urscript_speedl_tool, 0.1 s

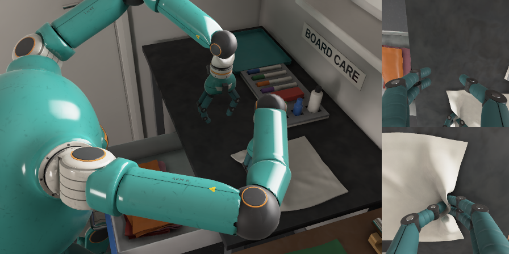R 184 797 670, 2 100 1, -95 2 -31, 0, tips 0 -7 142, 12 9 145, -12 9 145. L 75 732 848, -1 100 -1, 95 1 31, 54, tips 0 36 146, 12 -35 147, -12 -35 147. Base. Camera 1622, -1 68 73, 100 1 0

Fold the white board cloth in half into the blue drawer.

speedl(in_tool([-0.005, 0.101, 0.000, -0.06, -0.02, 0.00]), a=5) # right
rq_move(255) # right
set_thumb([0.000, 0.000, 0.000]) # right
set_index([0.000, 0.000, 0.000]) # right
set_middle([0.000, 0.000, 0.000]) # right
speedl(in_tool([0.000, 0.000, 0.000, 0.00, 0.00, 0.00]), a=5) # left
rq_move(144) # left
set_thumb([0.000, 0.000, 0.000]) # left
set_index([0.000, 0.000, 0.000]) # left
set_middle([0.000, 0.000, 0.000]) # left
set_base([0.000, 0.000, 0.00])
